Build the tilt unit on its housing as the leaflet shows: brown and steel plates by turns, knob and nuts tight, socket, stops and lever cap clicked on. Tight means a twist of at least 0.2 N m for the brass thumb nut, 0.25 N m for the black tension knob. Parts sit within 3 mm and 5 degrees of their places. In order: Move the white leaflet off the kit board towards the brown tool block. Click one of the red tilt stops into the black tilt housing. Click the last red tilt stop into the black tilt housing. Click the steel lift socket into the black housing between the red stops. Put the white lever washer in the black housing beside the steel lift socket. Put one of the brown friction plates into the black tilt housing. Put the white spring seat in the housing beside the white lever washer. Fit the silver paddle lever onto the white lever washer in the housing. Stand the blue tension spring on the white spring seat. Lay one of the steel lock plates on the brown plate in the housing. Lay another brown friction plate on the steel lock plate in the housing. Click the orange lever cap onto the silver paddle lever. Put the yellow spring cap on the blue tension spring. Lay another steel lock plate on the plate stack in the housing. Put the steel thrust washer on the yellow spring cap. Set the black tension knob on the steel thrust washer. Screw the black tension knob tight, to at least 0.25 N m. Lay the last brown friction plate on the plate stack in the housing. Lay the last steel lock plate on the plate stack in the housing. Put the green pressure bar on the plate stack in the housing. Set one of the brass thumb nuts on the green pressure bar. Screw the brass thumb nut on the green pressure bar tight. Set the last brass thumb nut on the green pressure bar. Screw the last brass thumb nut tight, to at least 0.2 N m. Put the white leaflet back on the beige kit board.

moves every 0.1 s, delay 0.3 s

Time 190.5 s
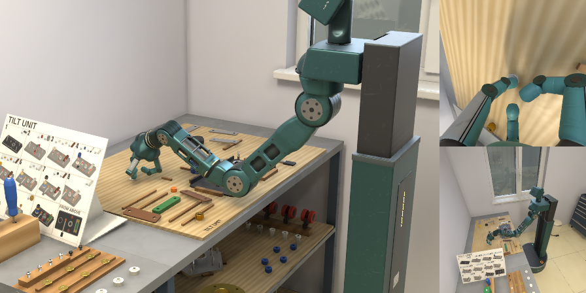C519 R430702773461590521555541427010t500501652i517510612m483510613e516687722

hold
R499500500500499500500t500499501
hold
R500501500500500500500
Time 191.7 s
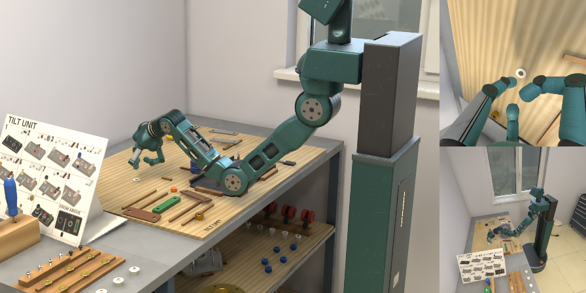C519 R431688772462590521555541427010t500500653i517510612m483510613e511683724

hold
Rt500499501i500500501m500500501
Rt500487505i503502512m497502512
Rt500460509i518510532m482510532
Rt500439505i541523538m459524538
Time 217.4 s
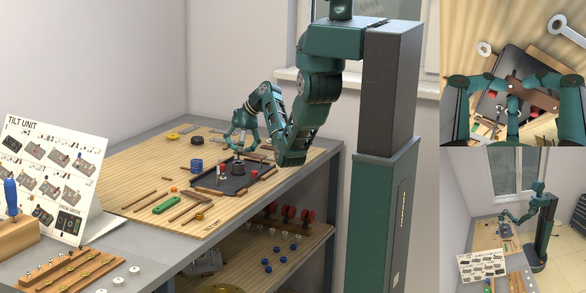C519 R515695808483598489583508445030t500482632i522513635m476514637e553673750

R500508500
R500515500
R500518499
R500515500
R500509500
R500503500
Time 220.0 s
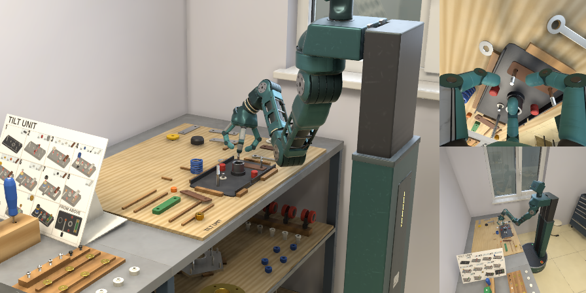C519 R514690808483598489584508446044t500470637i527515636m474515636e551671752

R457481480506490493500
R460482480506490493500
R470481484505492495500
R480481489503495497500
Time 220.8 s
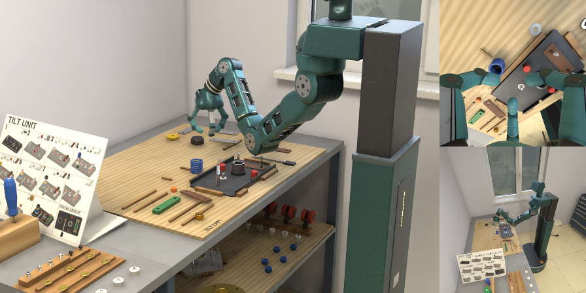C519 R488672796500600500594500467044t500470637i527515636m474515636e529662753

hold
B498500504
B495500510
B490500518
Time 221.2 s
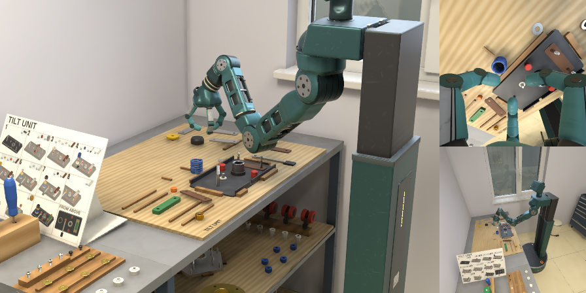C519 R488671796500600500594500467044t500470637i527515636m474515636e529662753

B486500526
B482499534
R500499499 B479499541
B475499547
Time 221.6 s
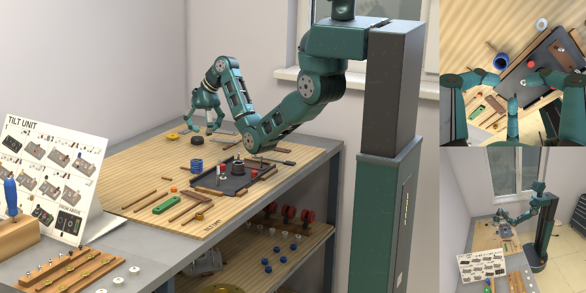C519 R486672788500600500596500473044t500470637i527515636m474515636e530662748

B472499553
R500500499 B469498559
B466498565
B463497569
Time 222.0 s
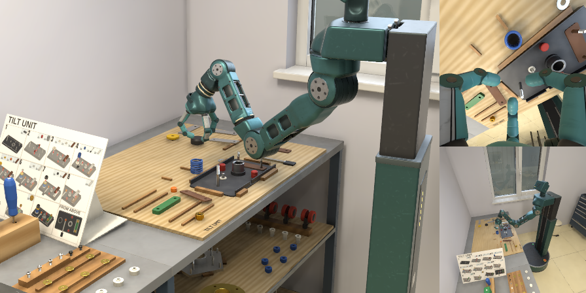C519 R482672772500600500599500484044t500470637i527515636m474515636e531662736

B460497573
B458497576
R501499500 B457497579
B456496583
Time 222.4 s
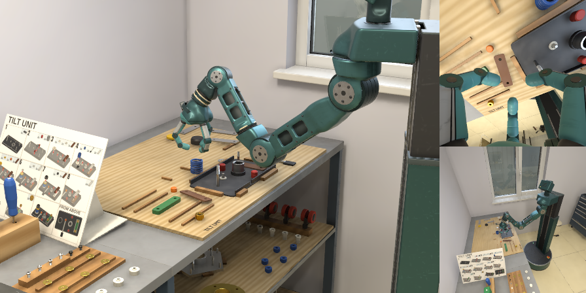C519 R481672743500600500600500505044t500470637i527515636m474515636e536662718

B454496585
B454496584
B454496585
B453496586
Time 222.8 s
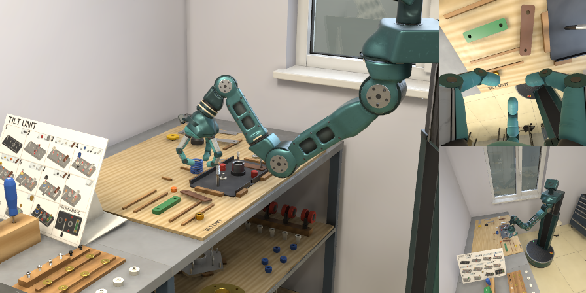C519 R488672709500600500596500529044t500470637i527515636m474515636e547662698

B453496585
B455496583
B456496581
B457496578
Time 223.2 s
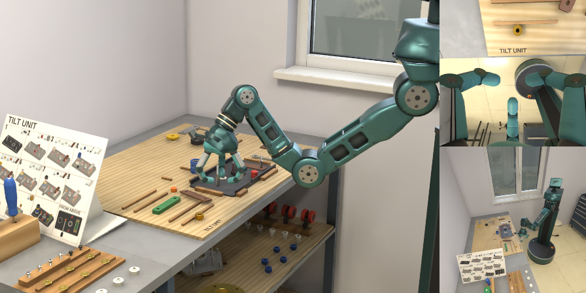C519 R504672677500600500586500552044t500470637i527515636m474515636e564662681

B459497575
B461497571
B463497567
B466497562
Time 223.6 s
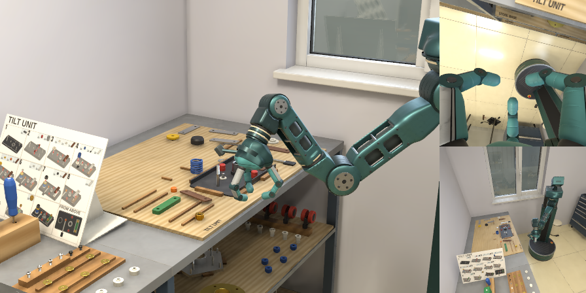C519 R528671649500600500569500572044t500470637i527515636m474515636e583662670

B470498556
B473498550
R499501501 B476498544
B479498538
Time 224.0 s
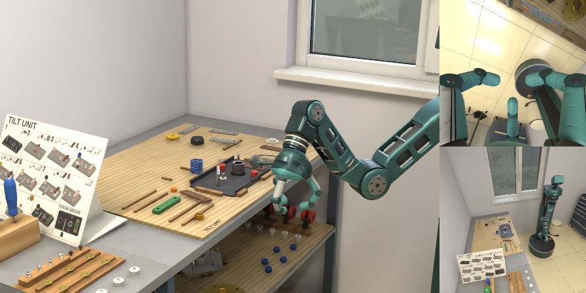C519 R549671634500600500555500583044t500470637i527515636m474515636e599662664

B483499530
R499500500 B487499523
B491499517
R498500500 B495499511
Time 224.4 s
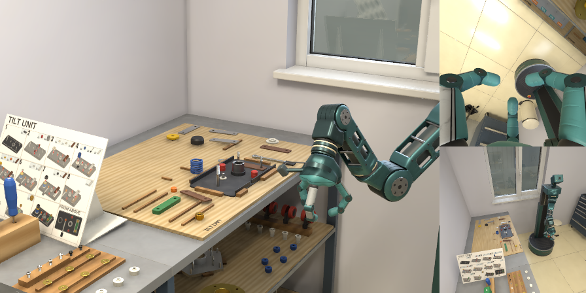C519 R562671627500600500546500589044t500470637i527515636m474515636e610662662

R499500500
hold
hold
R508500487500497500500 B500500500
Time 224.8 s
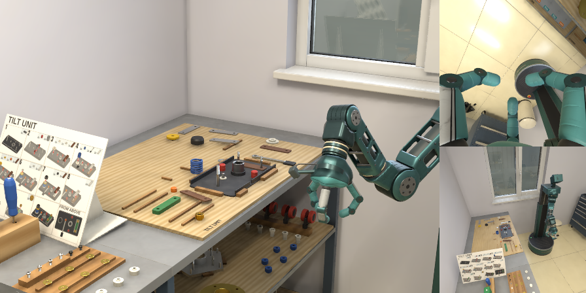C519 R565671626500600500544500590044t500470637i527515636m474515636e613662662

R518500474500493500500
R527500463500489500500
R532500458500488500500
R535500457500488500500
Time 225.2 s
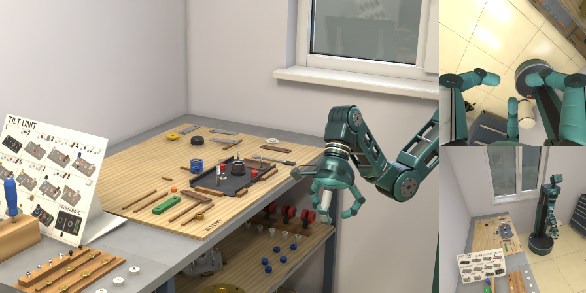C519 R569671619500600500538500592044t500470637i527515636m474515636e614662659

R537500459500488500500
R539499462500487500500
R541499464500487500500
R542500465499487500500
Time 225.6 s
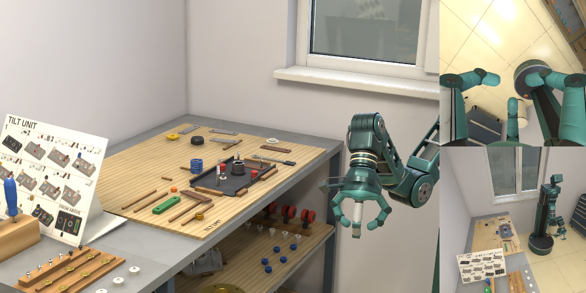C519 R584672601500600500521500598044t500470637i527515636m474515636e621662649

R544500467499487499500
R546500469500487499500
R547500471500488500500
R548500474500488500500
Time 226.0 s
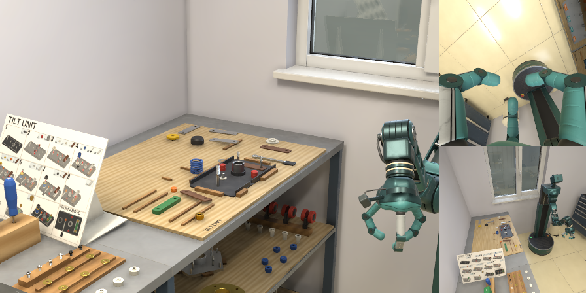C519 R603671587500600500501500600044t500470637i527515636m474515636e630662641

R549500476500488499500
R550500478500487499500
R551500480499487500500
R552500483499487500500
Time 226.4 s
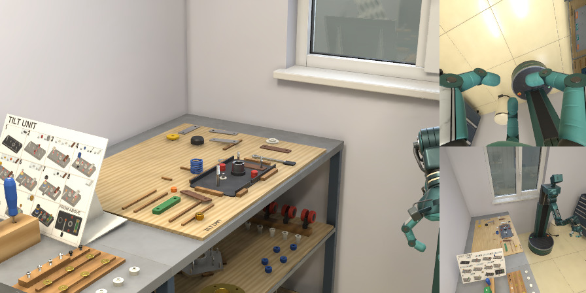C519 R623672576500600501484499599044t500470637i527515636m474515636e640662634

R553500486500488500500
R554500488500488499500
R554500490500487499500
R554500493500487499500
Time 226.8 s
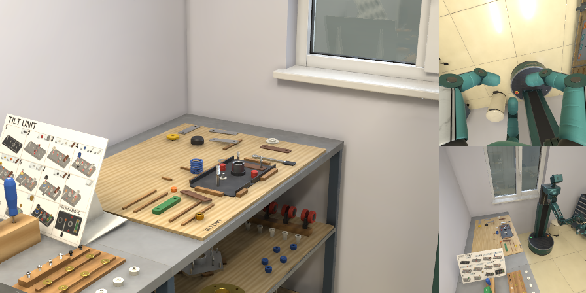C519 R642672570499600500468500595044t500470637i527515636m474515636e651662629

R553500496500488500500
R547500498500489500500
R538500500500491500500
R522500500500495499500
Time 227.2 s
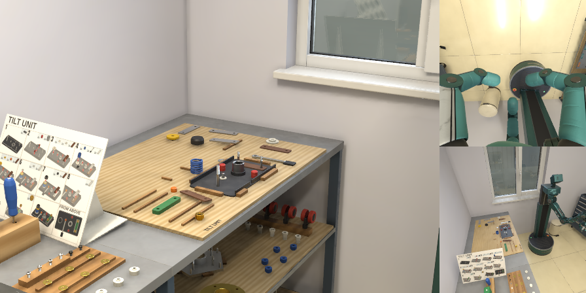C519 R668672566499600500449499586044t500470637i527515636m474515636e663662627

R508500500
hold
hold
B500500499
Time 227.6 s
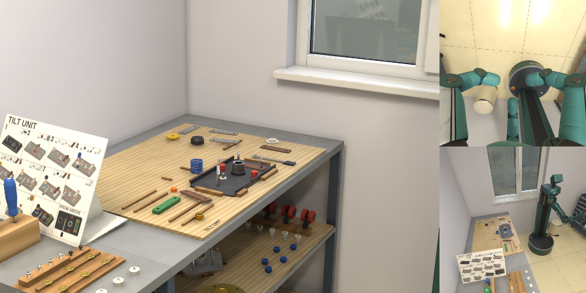C519 R676672566500600501444499583044t500470637i527515636m474515636e668662626

B500500496
B500500491
B500500485
B500500480
